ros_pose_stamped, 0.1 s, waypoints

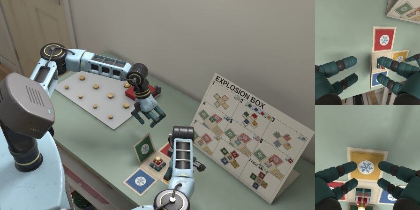R 511 36 31, 0 1 -100, -85 -53 -1, 34, tips 19 -25 110, 19 26 110, -19 26 111, -19 -26 111. L 491 254 104, 12 -27 -96, 41 -86 29, 34, tips 19 25 110, 19 -25 110, -19 -25 110, -19 25 110. Base. Camera 119 -651 1121, 30 67 -68, 92 -40 0
right_pose: {position: {x: 0.5114, y: 0.0357, z: 0.0309}, orientation: {x: -0.874, y: 0.486, z: 0.001, w: 0.005}}
right_gripper: {position: 0.0342}
right_thumb: {thumb_x: 0.0186, thumb_y: -0.0249, thumb_z: 0.1101}
right_index: {index_x: 0.0186, index_y: 0.0255, index_z: 0.1105}
right_middle: {middle_x: -0.0186, middle_y: 0.0264, middle_z: 0.1110}
right_ring: {ring_x: -0.0186, ring_y: -0.0259, ring_z: 0.1107}
left_pose: {position: {x: 0.4915, y: 0.2541, z: 0.1042}, orientation: {x: 0.965, y: 0.217, z: 0.029, w: 0.144}}
left_gripper: {position: 0.0339}
left_thumb: {thumb_x: 0.0185, thumb_y: 0.0251, thumb_z: 0.1097}
left_index: {index_x: 0.0186, index_y: -0.0250, index_z: 0.1099}
left_middle: {middle_x: -0.0186, middle_y: -0.0254, middle_z: 0.1096}
left_ring: {ring_x: -0.0186, ring_y: 0.0253, ring_z: 0.1099}
base: {forward: 0.0000, left: 0.0000, turn_left: 0.000}

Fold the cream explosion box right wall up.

right_pose: {position: {x: 0.5112, y: 0.0333, z: 0.0323}, orientation: {x: -0.905, y: 0.426, z: 0.005, w: 0.010}}
right_gripper: {position: 0.0329}
right_thumb: {thumb_x: 0.0186, thumb_y: -0.0229, thumb_z: 0.1086}
right_index: {index_x: 0.0186, index_y: 0.0244, index_z: 0.1098}
right_middle: {middle_x: -0.0186, middle_y: 0.0260, middle_z: 0.1107}
right_ring: {ring_x: -0.0186, ring_y: -0.0252, ring_z: 0.1103}
left_pose: {position: {x: 0.5255, y: 0.2509, z: 0.1063}, orientation: {x: 0.973, y: 0.219, z: 0.017, w: 0.078}}
left_thumb: {thumb_x: 0.0185, thumb_y: 0.0249, thumb_z: 0.1099}
left_index: {index_x: 0.0186, index_y: -0.0252, index_z: 0.1100}
left_middle: {middle_x: -0.0186, middle_y: -0.0259, middle_z: 0.1099}
left_ring: {ring_x: -0.0186, ring_y: 0.0258, ring_z: 0.1102}
base: {forward: 0.0003, left: -0.0002, turn_left: 0.000}
